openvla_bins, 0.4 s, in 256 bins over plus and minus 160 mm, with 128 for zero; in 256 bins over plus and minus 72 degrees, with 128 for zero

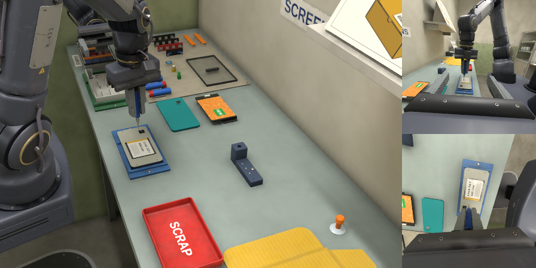R -148 -57 1020, -1 82 57, -81 33 -48, 12. L -242 -219 1134, 37 54 -76, -93 21 -31, 94. Base. Camera 640, 1 -82 -58

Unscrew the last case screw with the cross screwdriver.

95 123 146 128 158 149 1 128 128 128 128 128 128 217 128 128 128
